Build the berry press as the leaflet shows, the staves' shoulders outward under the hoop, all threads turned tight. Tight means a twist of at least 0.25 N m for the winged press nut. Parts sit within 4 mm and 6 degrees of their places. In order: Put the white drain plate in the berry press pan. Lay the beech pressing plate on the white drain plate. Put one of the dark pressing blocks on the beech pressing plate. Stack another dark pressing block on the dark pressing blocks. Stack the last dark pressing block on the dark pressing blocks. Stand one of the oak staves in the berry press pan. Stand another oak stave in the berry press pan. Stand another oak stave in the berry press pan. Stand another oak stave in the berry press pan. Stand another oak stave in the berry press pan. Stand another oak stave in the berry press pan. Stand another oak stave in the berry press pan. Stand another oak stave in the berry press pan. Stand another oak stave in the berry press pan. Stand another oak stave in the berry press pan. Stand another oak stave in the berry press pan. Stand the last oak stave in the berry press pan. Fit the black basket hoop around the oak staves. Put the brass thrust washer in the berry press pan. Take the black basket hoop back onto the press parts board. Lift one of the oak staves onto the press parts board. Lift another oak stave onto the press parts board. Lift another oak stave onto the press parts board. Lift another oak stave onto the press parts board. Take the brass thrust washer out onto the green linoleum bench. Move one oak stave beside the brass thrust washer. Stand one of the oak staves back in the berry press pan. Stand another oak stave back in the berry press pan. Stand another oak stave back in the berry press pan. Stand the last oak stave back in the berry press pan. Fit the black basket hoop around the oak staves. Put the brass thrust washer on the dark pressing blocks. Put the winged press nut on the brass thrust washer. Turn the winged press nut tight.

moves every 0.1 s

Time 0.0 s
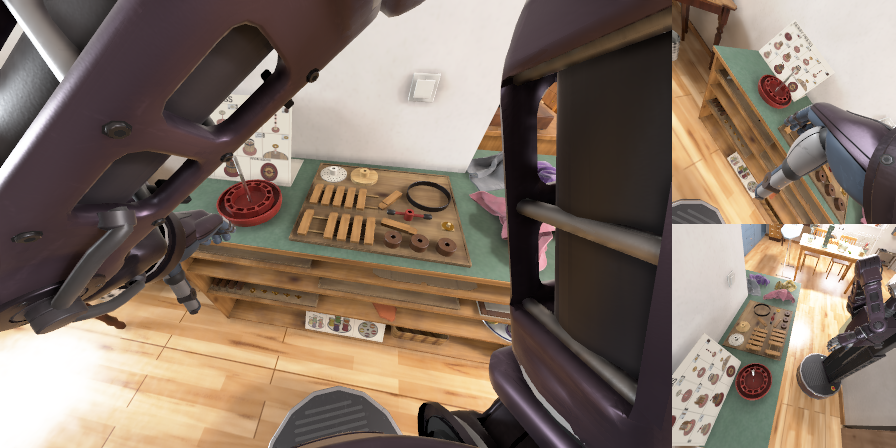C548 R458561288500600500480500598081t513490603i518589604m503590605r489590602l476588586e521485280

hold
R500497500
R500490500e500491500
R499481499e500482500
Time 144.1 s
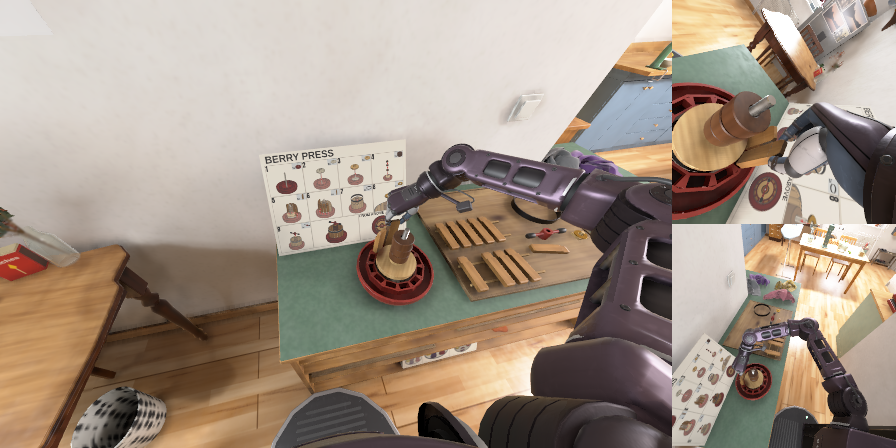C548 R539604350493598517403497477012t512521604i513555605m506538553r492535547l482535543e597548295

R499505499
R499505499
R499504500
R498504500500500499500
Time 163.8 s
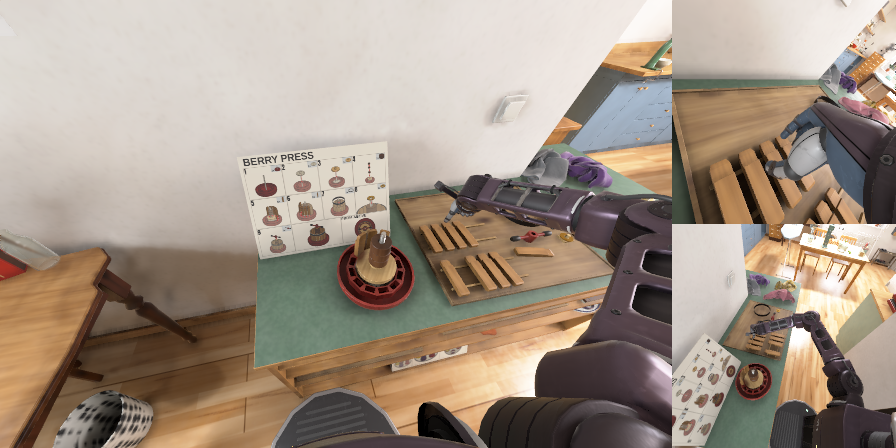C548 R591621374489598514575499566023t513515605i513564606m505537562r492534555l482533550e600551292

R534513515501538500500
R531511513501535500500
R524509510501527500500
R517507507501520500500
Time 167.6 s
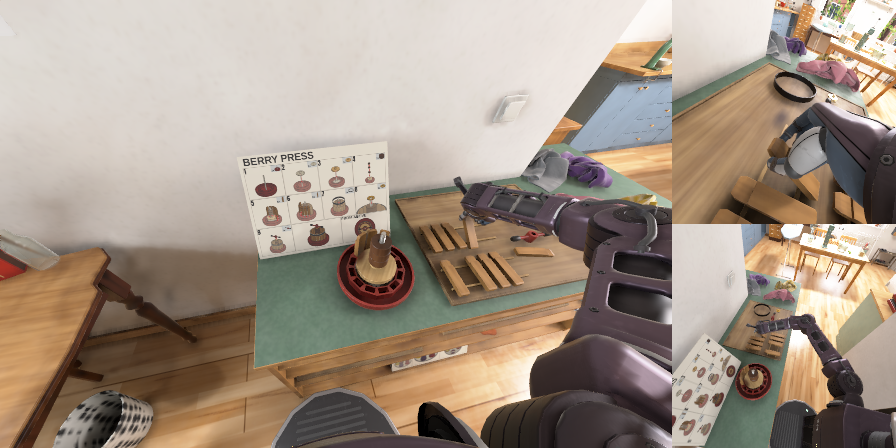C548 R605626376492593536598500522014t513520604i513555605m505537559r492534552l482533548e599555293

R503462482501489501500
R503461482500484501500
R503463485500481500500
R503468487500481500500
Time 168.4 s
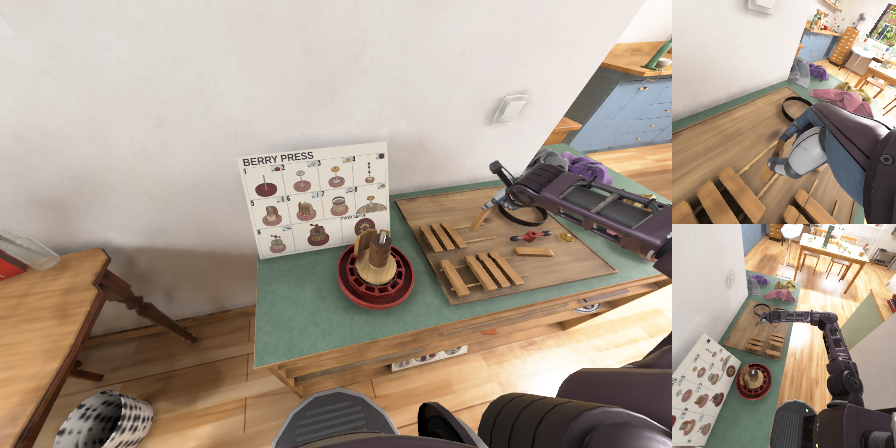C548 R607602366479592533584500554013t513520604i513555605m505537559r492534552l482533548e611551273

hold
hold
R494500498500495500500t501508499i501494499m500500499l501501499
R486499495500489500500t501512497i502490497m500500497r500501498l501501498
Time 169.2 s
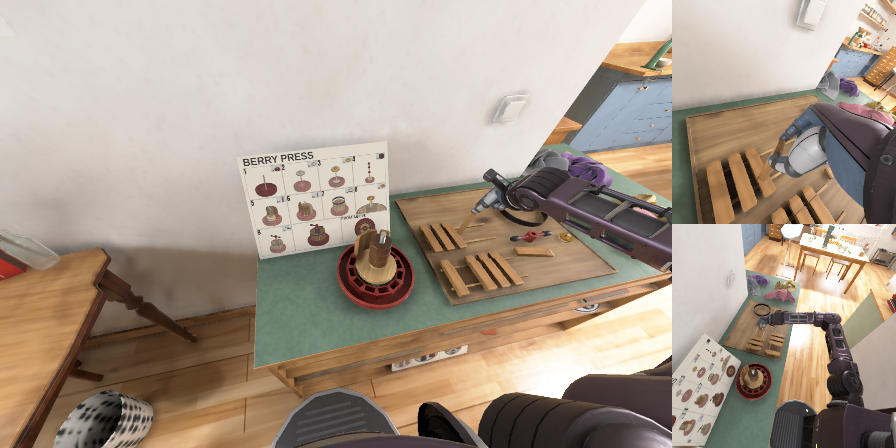C548 R596602362472593525566500575009t513523604i513553605m506537556r492534550l482534546e613551268

R442496481499456498500m500500498r500500498l500500498
R441495482499456498500
R441495482499456497500
R441495482500457497500m500501499r499501499l500501499
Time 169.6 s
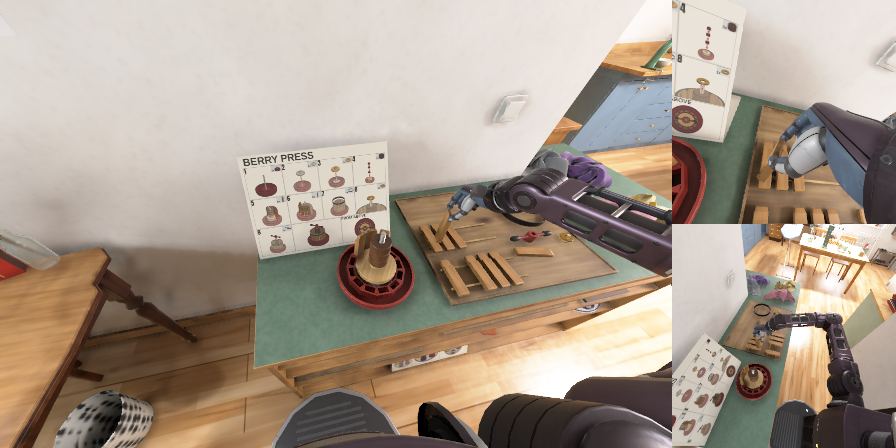C548 R572600354467594503508499600011t513522604i513554605m506537553r492534548l482534543e613551268

R440495481500456498500
R441496481501457498500
R445498483501461499500
R453502486501467499500
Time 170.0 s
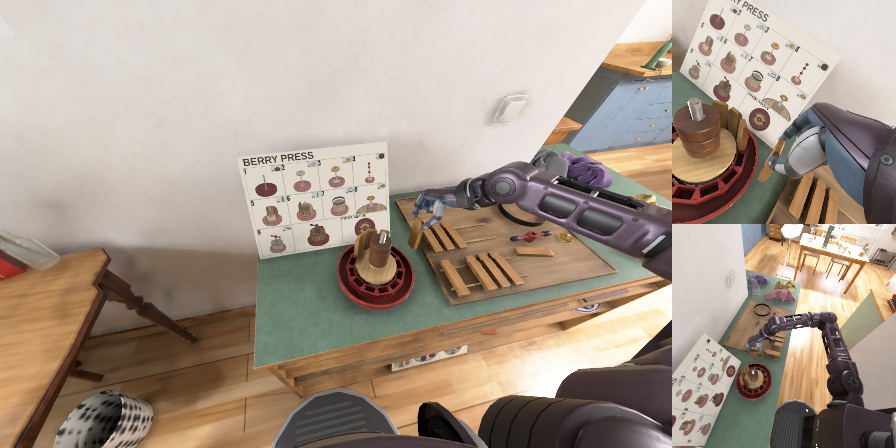C548 R550599346473596487454499589012t513521604i513555605m506538553r491535547l482535543e610550276

R465506491500476499500
R476509495500484499500
R487509498500492500500
R494507499
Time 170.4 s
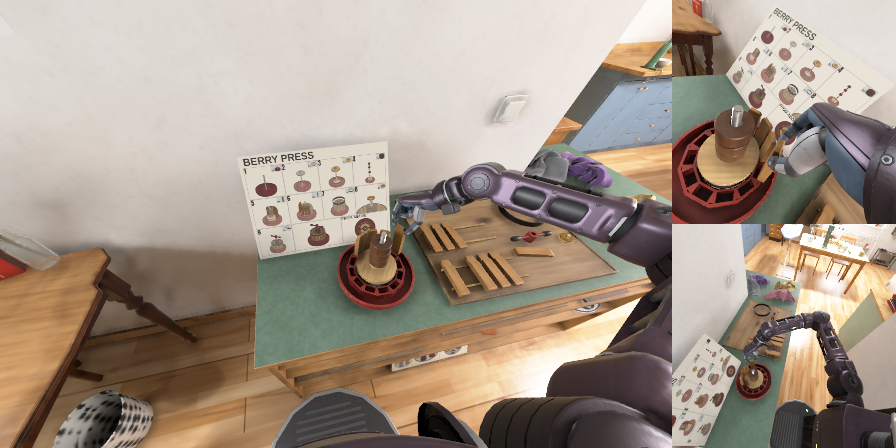C548 R541602343478596482433499575012t513521604i513555605m506538553r491535547l482535543e606551283

hold
R499501499
hold
hold
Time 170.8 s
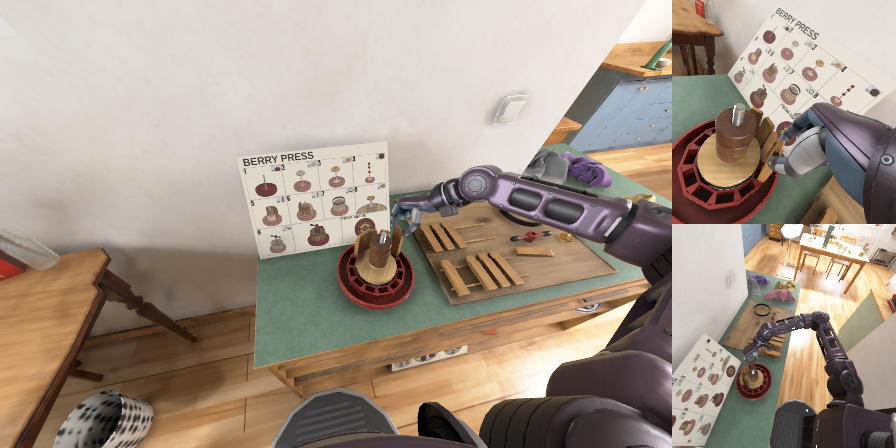C548 R540603343478596482433499574012t513521604i513555605m506538553r491535547l482535543e606551283

R498500500
R497502499
R496503499500501500500
R495503499
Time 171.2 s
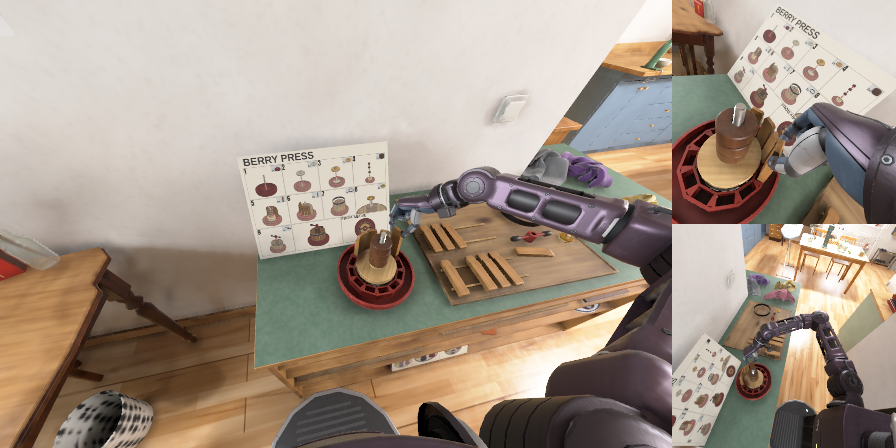C548 R539604343478596482434499575012t513521604i513555605m506538553r491535547l482535543e606551283

R496503499500501500500
R497504499
R499505499
R499505499
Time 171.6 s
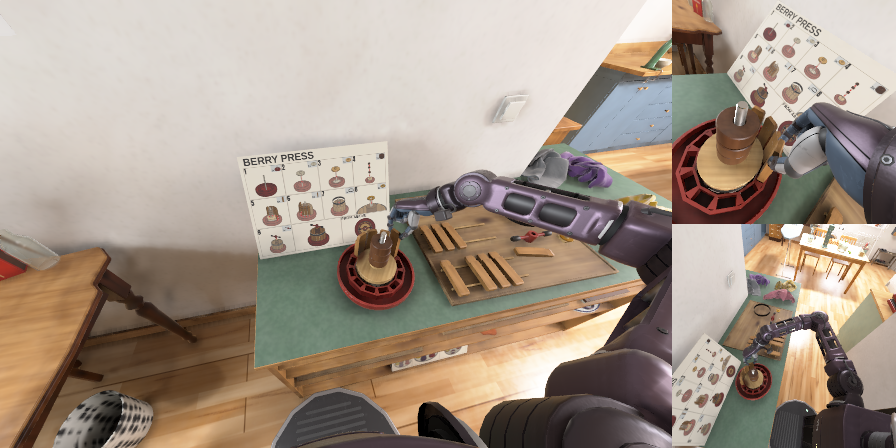C548 R539605343478596482434499575012t513521604i513555605m506538553r491535547l482535543e606552284

R500505500
R500505500500500501500
R501505500
R501504500499500502500
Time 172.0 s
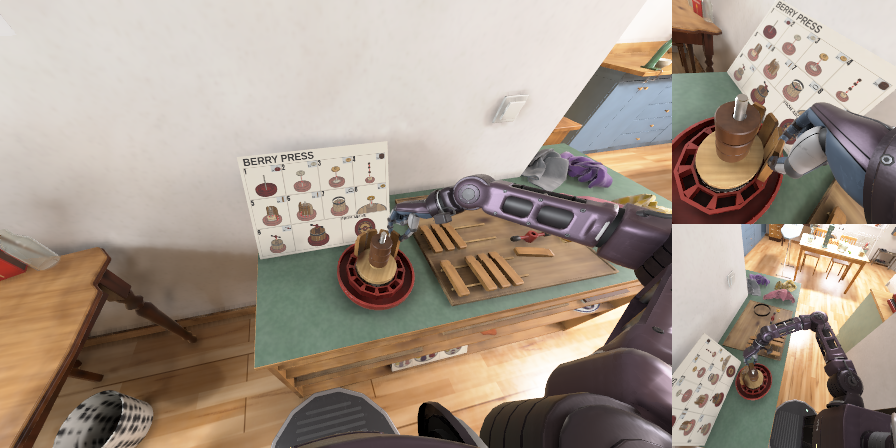C548 R539608343477596482434498575012t513521604i513555605m506538553r491535547l482535543e606552284

R502504500499501502500
R501505500499500502500
R501504500500500502500
R500502500500500501500
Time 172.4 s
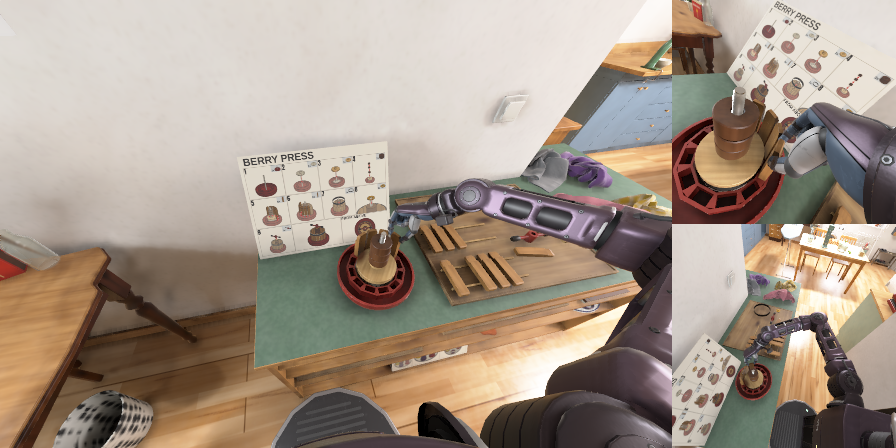C548 R540609344474595481434497575012t513521604i513555605m506538553r491535547l482535543e606553284

hold
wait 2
Rt500506499i501494499
Rt499500500i500499500
Rt500498500i500502500
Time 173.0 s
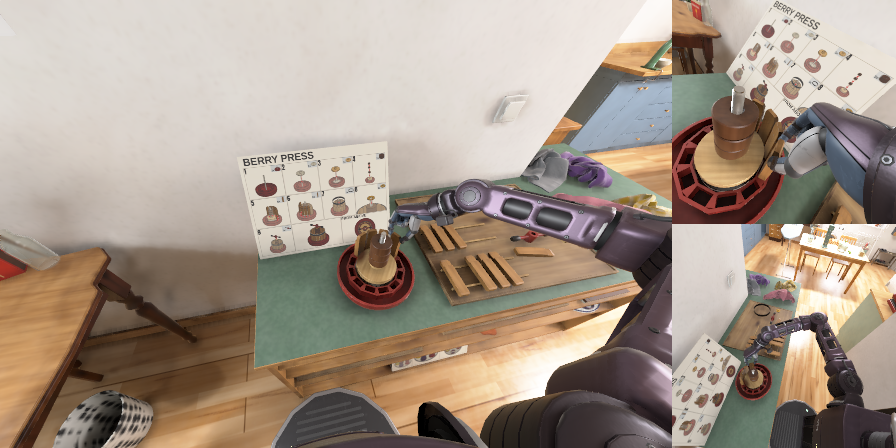C548 R540609344474595481434497575014t513520604i513555606m506538553r491535547l482535543e606553284

Rt500496500i500504500
hold
Ri500503500
Rt500501500
Ri500503500
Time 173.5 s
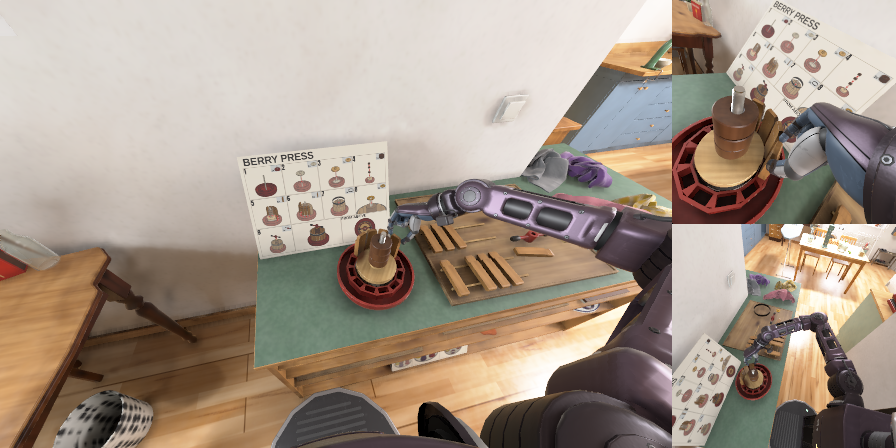C548 R540609344474595481434497575018t512517604i513558605m506538553r491535547l482535543e606553284

R499497500
R499494500i500503500
R500488499500501500500t500497500i500508500m500499504r500499503l500500502
R502484499500503500500i500508500m500500505l500499503
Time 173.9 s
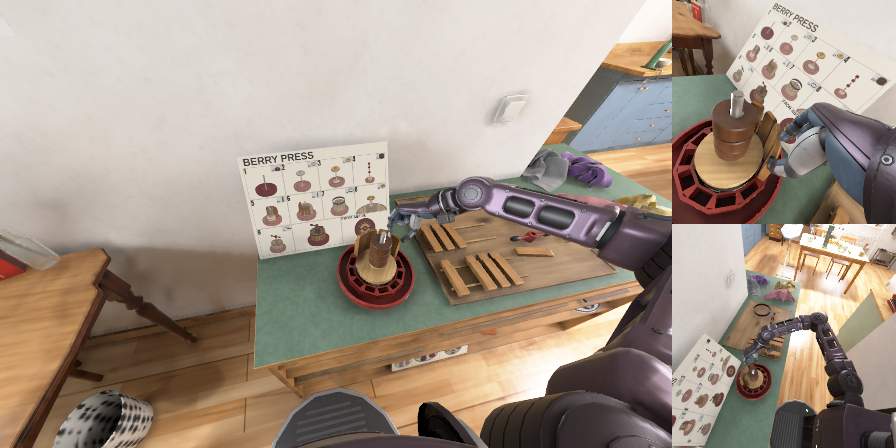C548 R540607344474595481435497576019t513518604i513561605m506537554r491535548l482535543e606553283

R507483498500508500500i500503500m500500505r500498504l500498505
R515487498500515499500i500499500m500500505r500500505
R524495496500523498500m500499504r500500504l500500502
R532505496500531497500m500499503l501500501
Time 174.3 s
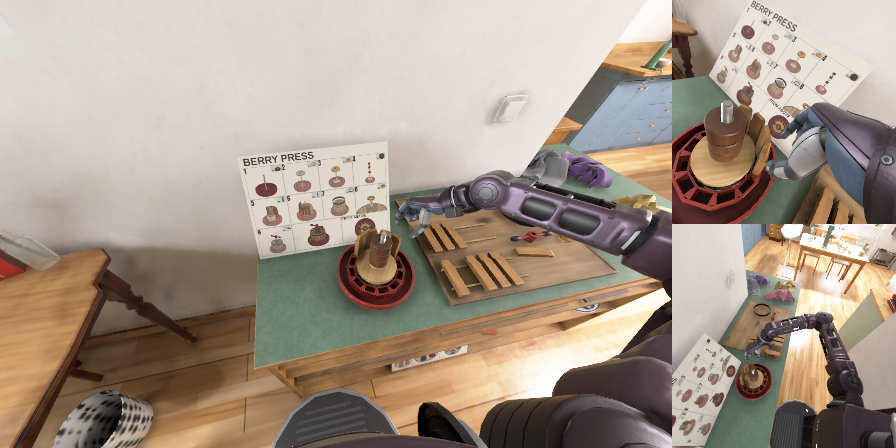C548 R544603344472595485446498584023t513515604i513564605m506537560r491533553l481533548e609552277

R538513495500536497500r500500502l501500501
R540517495500539497500m500500501
R541518495500540497500l500500501
R540517496500541497500l500500501
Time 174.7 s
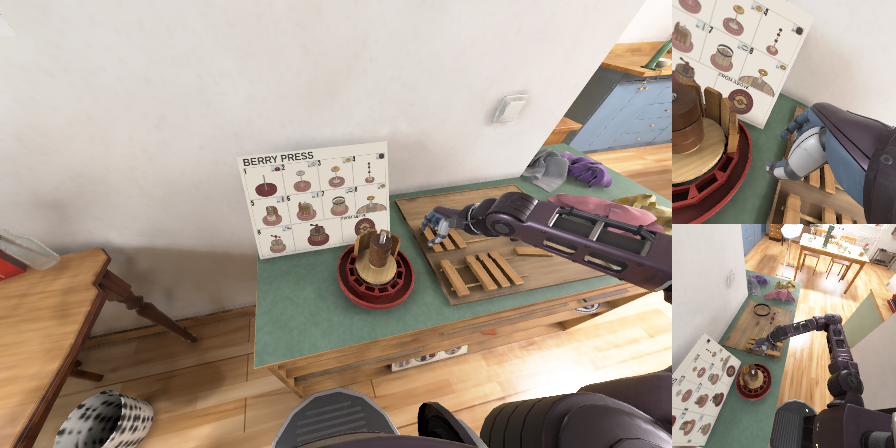C548 R561608342472596500497499600022t513515604i513564605m506536562r491534555l482533549e614553266

R541518496499541497500
R541518497498541497500
R541518497498541497500
R541519497498542497500
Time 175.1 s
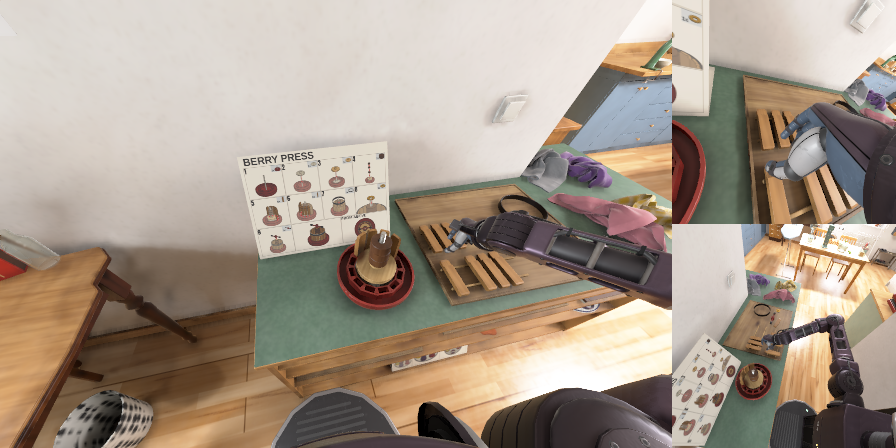C548 R577615342478597512549500587022t513515604i513564605m506536562r491534556l482533550e614553264

R541519497498541498500
R542519497497541498500
R539517497497539498500
R534515497497535499500
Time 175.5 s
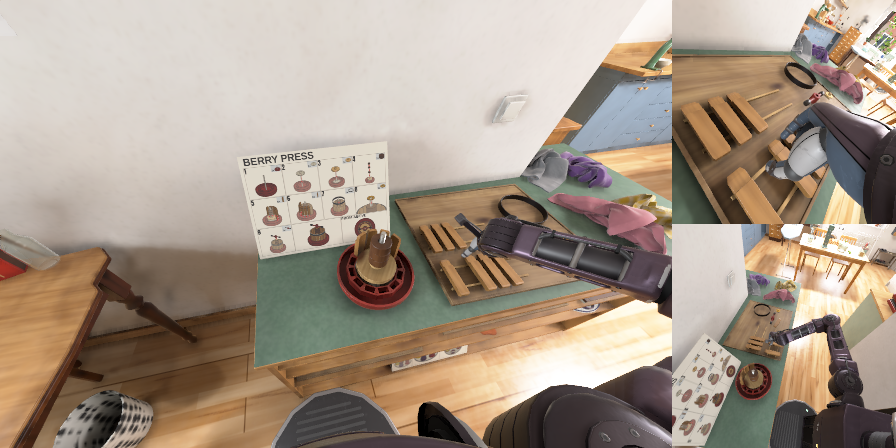C548 R594622341488598519587501550022t513515604i513564605m506536562r491534556l482533550e613554268

R526512498497528499500
R519509499498520499500e496500514
R511505499499512499500
hold
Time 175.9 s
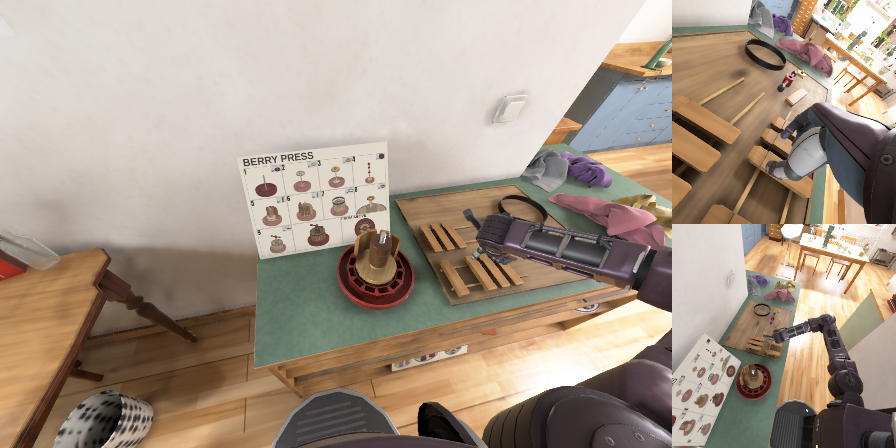C548 R602627340494598519597501522022t513515604i513564605m506536562r491534556l482533550e611555272

R500500499499502500500
hold
hold
R497503503
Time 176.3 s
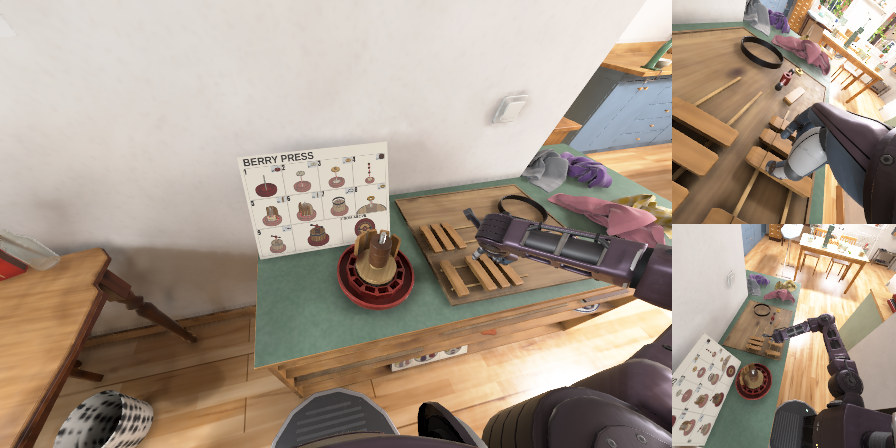C548 R603627340495598518598502520022t513515604i513564605m506536562r491534556l482533550e611555273

R494506507500500499500
R490512512
R488516516501500498500
R489518514
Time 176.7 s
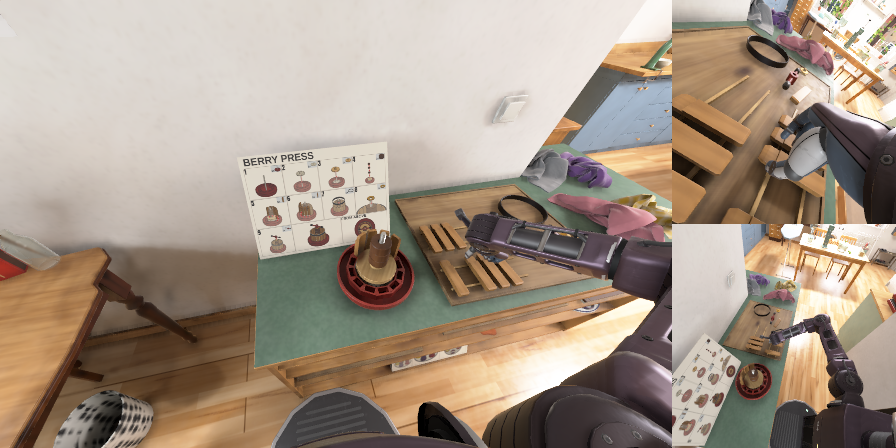C548 R600630344496598518598501520022t513515604i513564605m506536562r491534556l482533550e608557279

R492516509
R497513501
R499508496
R500505492
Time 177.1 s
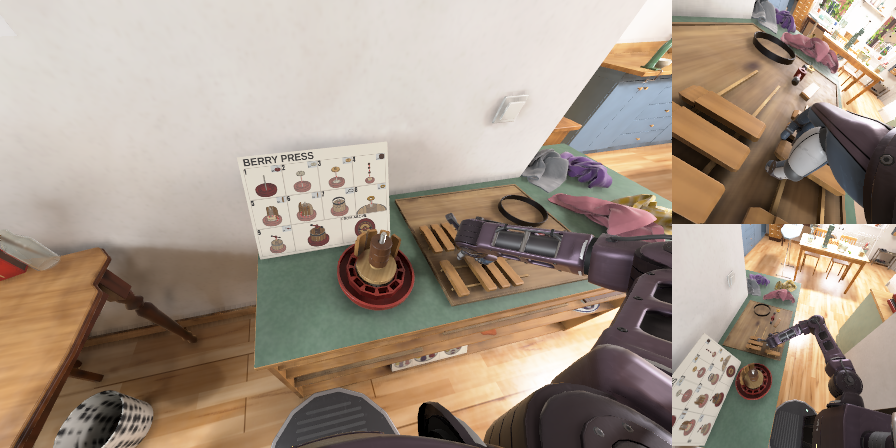C548 R598636346497598519598499521022t513515604i513564605m506536562r491534556l482533550e606559283

R500502492
R501501493
R501500495
hold
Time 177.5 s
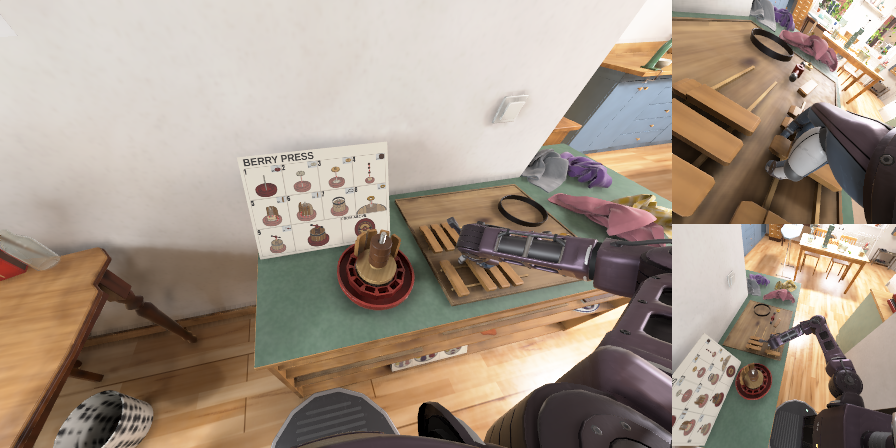C548 R599637344497598519598499521022t513515604i513564605m506536562r491534556l482533550e607559281

hold
hold
R499499499500500499500
Rt500505500i500495500
hold
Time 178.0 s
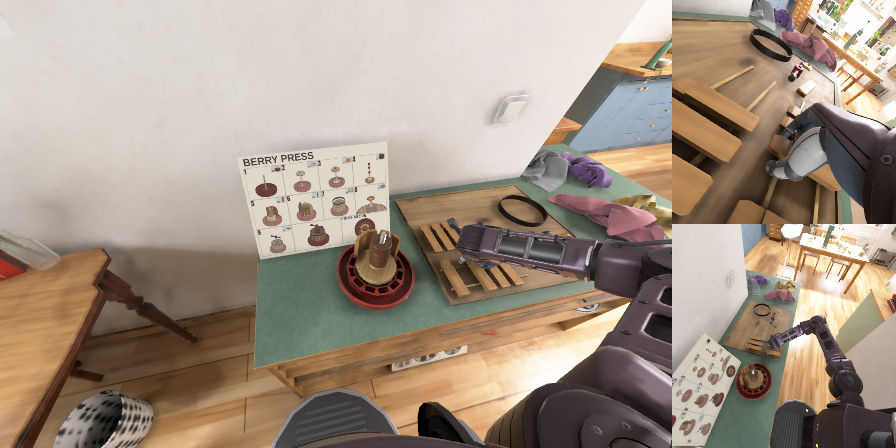C548 R599637343497598519598499521021t513516604i513563605m506536562r491534556l482533550e607559281

Ri500495500
Rt500504500i500495500
Ri500495500
Rt500504500i500495500
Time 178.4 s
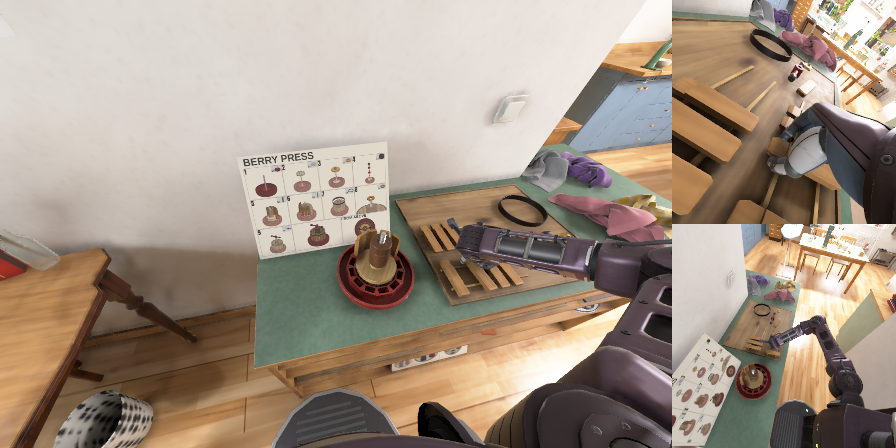C548 R599637343497598519598499521014t513521604i513558606m506536562r491534556l482533550e607559281

Rt500502499i500496499
Rm500500499r500500498l500500499
Rm500500498l500500498
R499497499502500500500t500503499i500498499r500500498
R499493498505500501500m500500498r500501498
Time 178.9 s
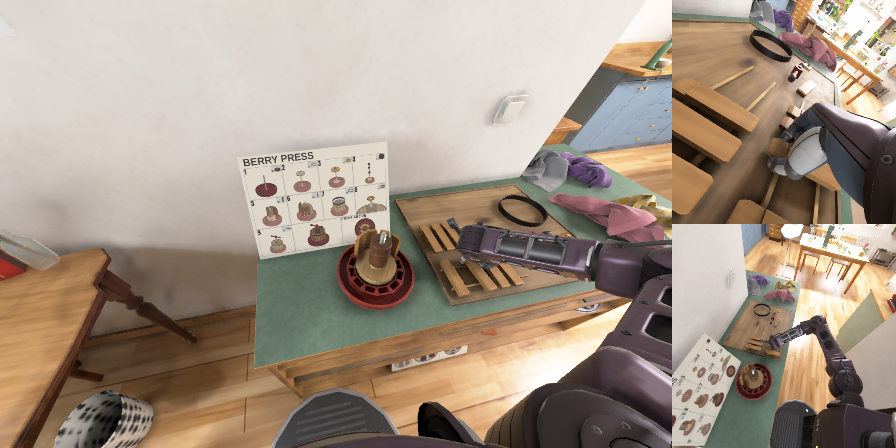C548 R599637343497598520598499521013t512520604i512556605m506536560r491534554l482533548e607559281

R500487496508500502500
R500481493511500503500
R501475490512500503500
R501470487510500503500
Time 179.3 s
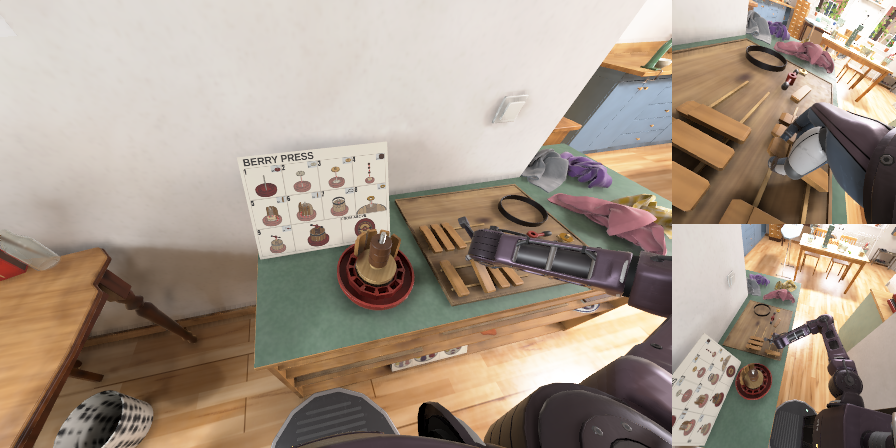C548 R599629341493594534598499521013t512521604i512557605m506536559r491535552l482533548e611557273

R502467485507498502500
R502464483504495501500
R503463482502489500500e510494456
R503462483500484500500e508496452
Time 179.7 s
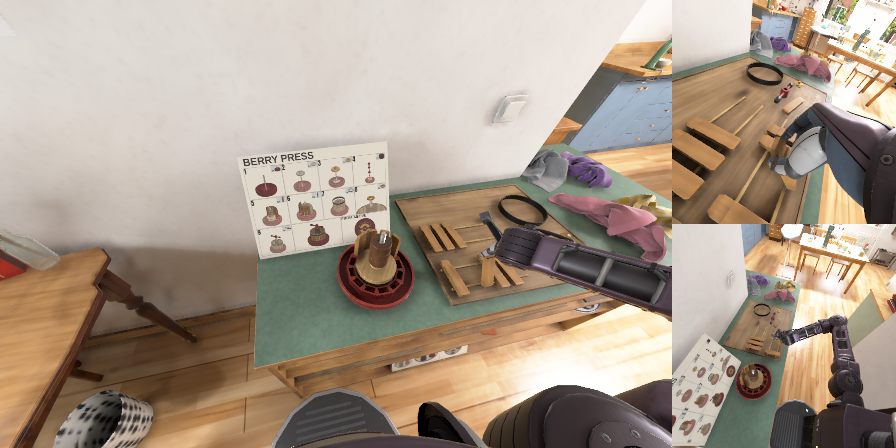C548 R600617336490592538596500527013t512521604i512557605m506536559r491535552l482533548e616553259

R503464485500481500500e505499453
R502468488500481500500
R501476492500485500500
R501484495500490500500
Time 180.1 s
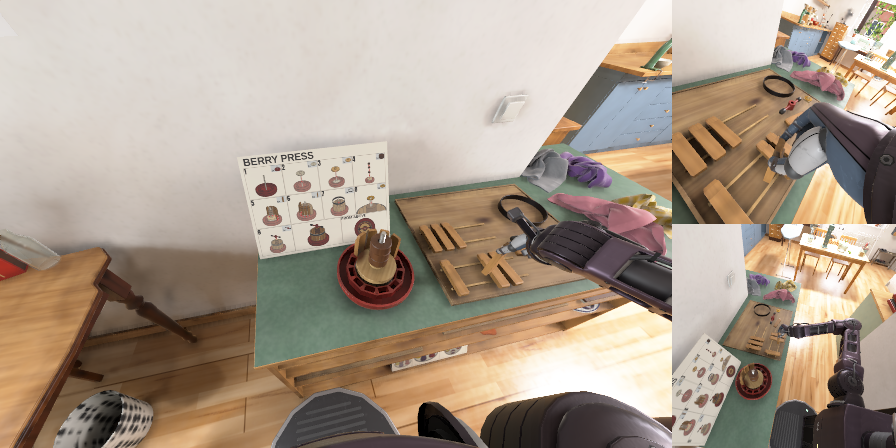C548 R601604331481592534587500550013t512521604i512556605m506536559r491535552l482533548e617552244

R500491498500495500500
hold
hold
hold
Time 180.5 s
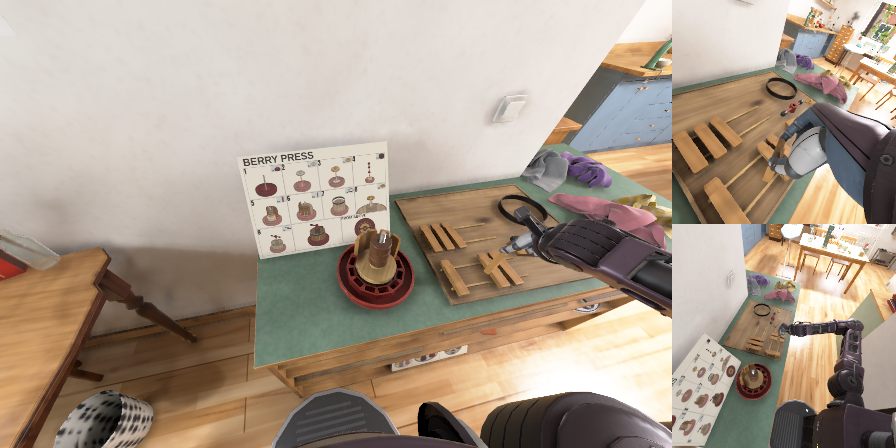C548 R601602330480592533585500552013t512521604i512556605m506536559r491535552l482533548e617552241

hold
hold
R499501501t500502500
hold
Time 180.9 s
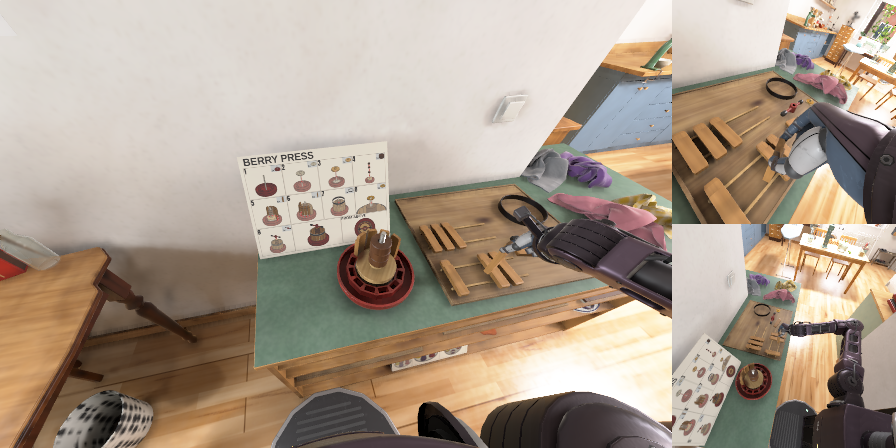C548 R601602330480592533585500552012t512522604i512556605m506536559r491535552l482533548e617552241

hold
hold
R491499501500495500500t501503500i501496500
R481498502500489500500t501507499i501492499m500500498r500500499l501501499
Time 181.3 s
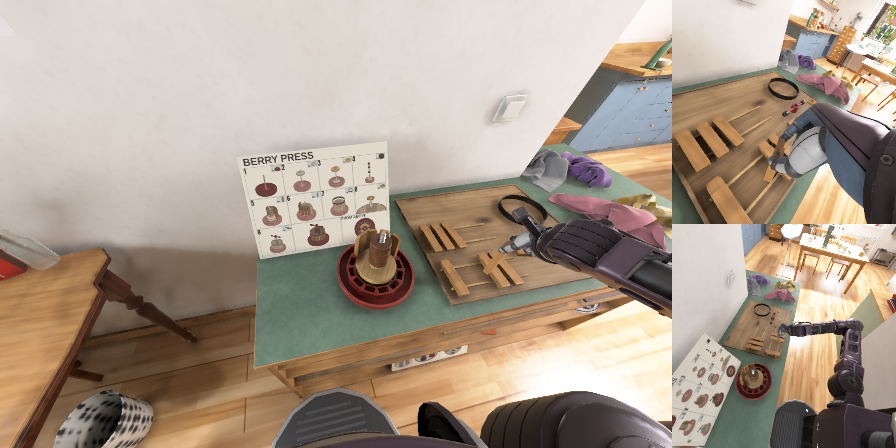C548 R599602330479592533583500556010t513523604i513555605m506536559r491535552l482533548e617552241

R465497504500479500500t501510498i502490498m500500497r500500498l501501498
R452496505500471500500
R439495506499463500500t501511497i502489497m500500497r500500498l500500498
R431494507499458500500t501511497r500500498
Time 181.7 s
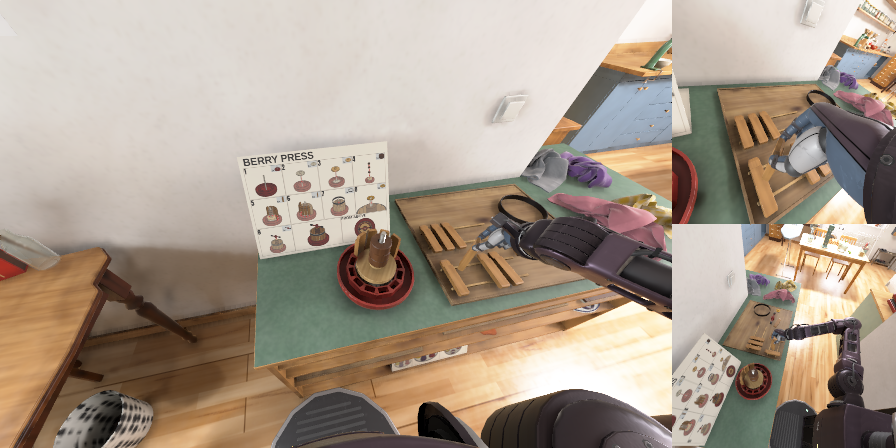C548 R580601332468592521555500584009t513524604i514554605m506537555r492535550l482534545e617551245

R426494508500456500500m500500498l500500498
R427495508500456500500m500501498r500501498
R433497508500460500500
R442500508500465500500
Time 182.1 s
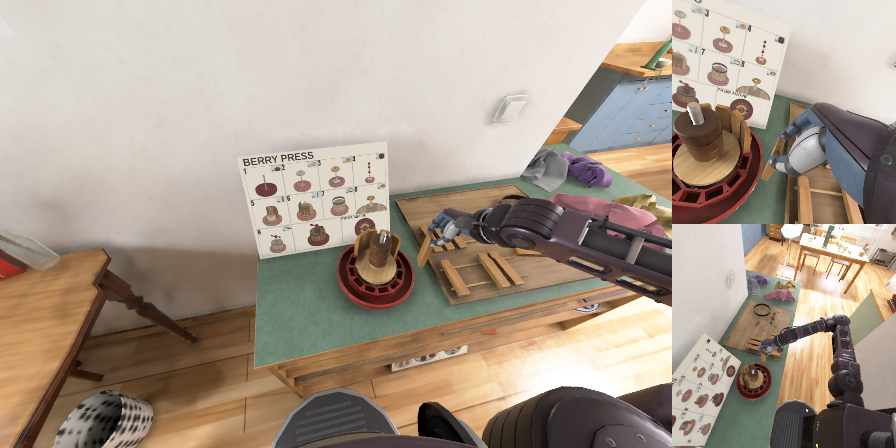C548 R554600334463593501502500600009t513524604i514554605m506537553r492535548l482534544e616551258

R456504507500474501500
R471508505500483501500
R485509503
R494507502500497500500t502511497i501488496r500501499l500501499
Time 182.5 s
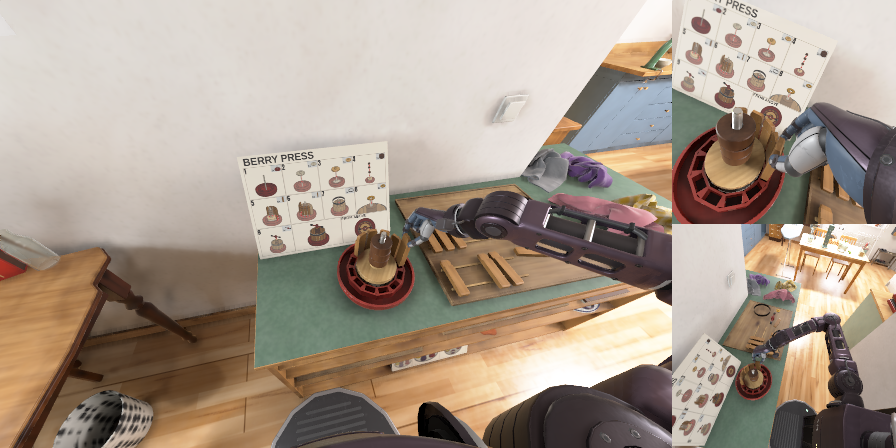C548 R544602335463593493482500598009t513524604i514554605m506537553r492535548l482534544e613553269

R498504500
R499502500
hold
hold
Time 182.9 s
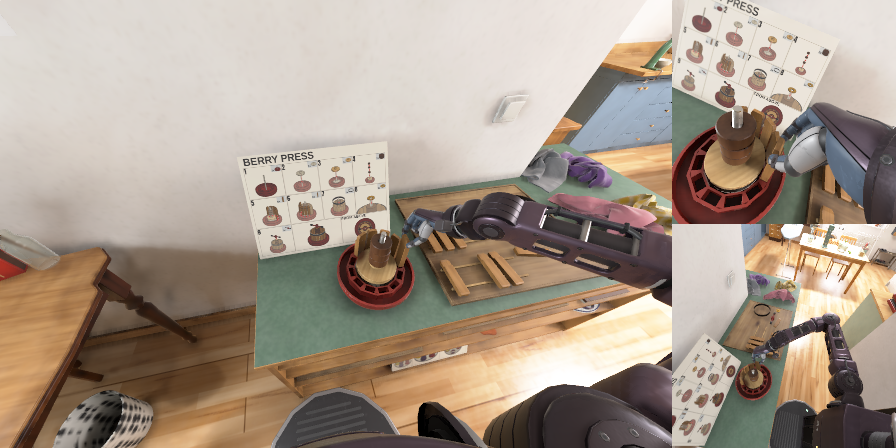C548 R544603336463592493481500598010t514523604i513554605m506537553r492536547l482535543e613553269

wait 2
R500501501
R500502501
R501503502
R500503501
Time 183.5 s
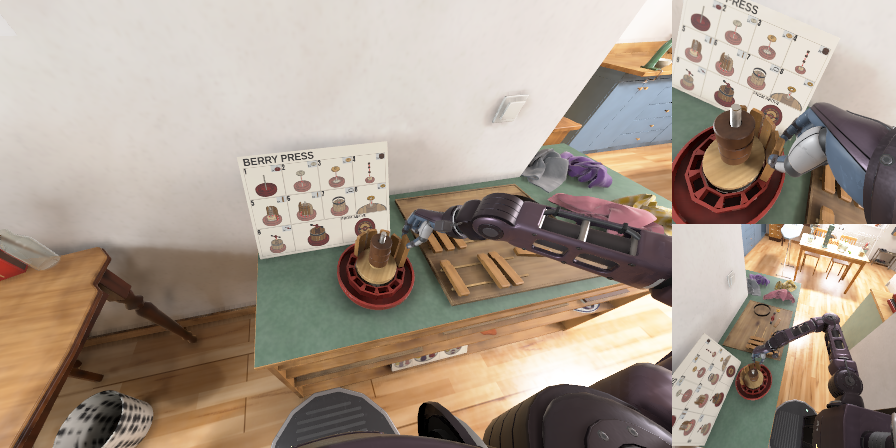C548 R544604336463592493481500598010t514523604i513554605m506537553r492536547l482535543e613553270

R500504501
R499504500
R499504500
R499504499
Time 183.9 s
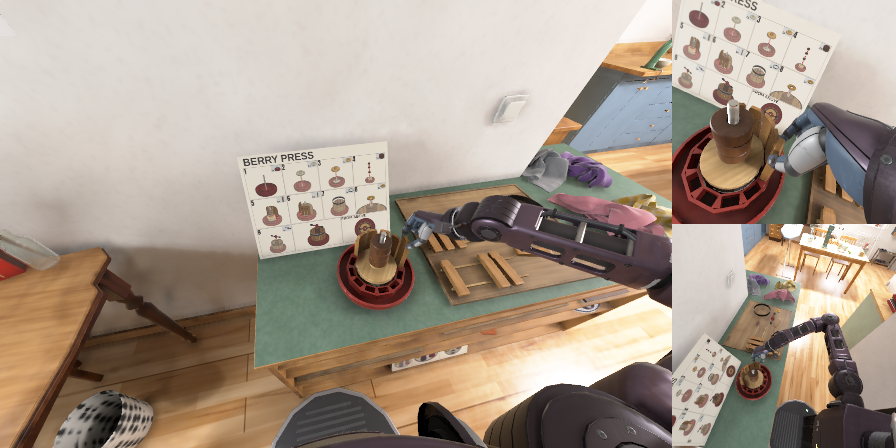C548 R544606336463592493481500598010t514523604i513554605m506537553r492536547l482535543e612554270

R499505499
R499505499
R499505499t500512497
R499505499501500500500
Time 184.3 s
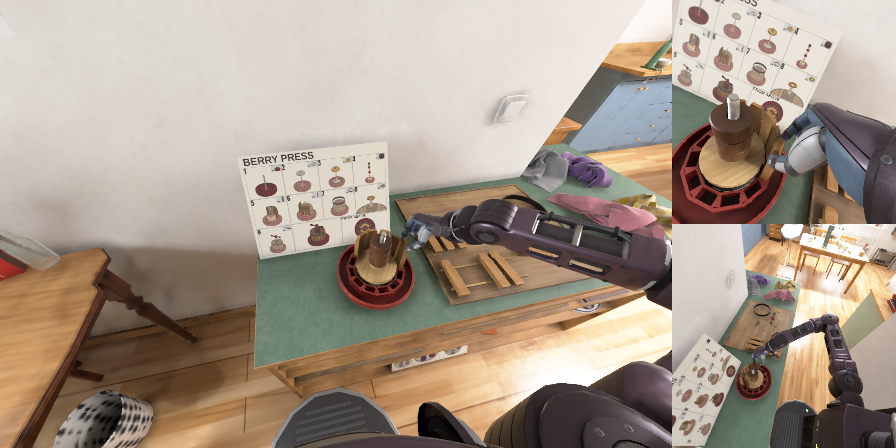C548 R544608336463592493481500598011t514523604i513554605m506537553r492536547l482535543e612554270

R499505499
R499504499
hold
hold
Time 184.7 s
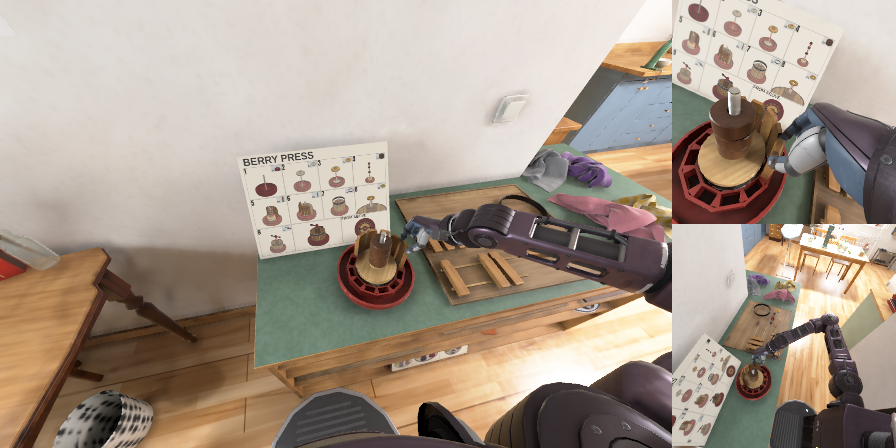C548 R544609336463593493481499598012t513522604i513555605m506537553r492536547l482535543e612554270

hold
hold
hold
R499499499
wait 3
Rt500507499i501493499
Rt501500500i500499500
Rt500498500i500502500
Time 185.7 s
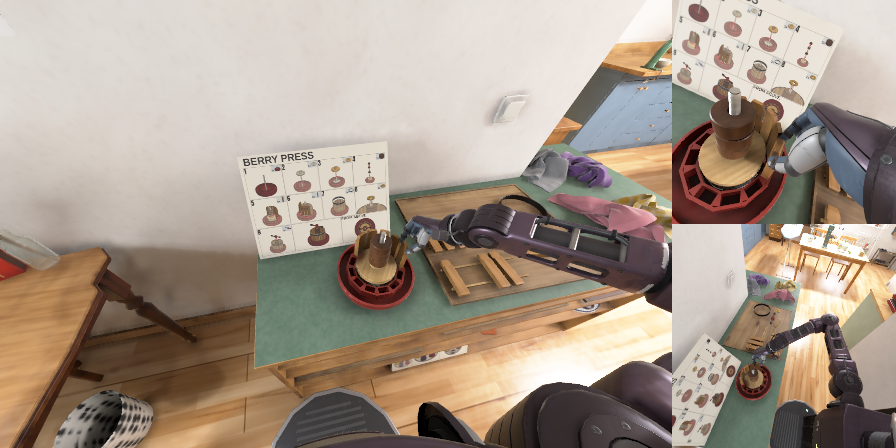C548 R544609336463593493481499598013t513521605i513556606m506537553r492536547l482535543e612554270

Rt500496500i500504500
hold
hold
hold
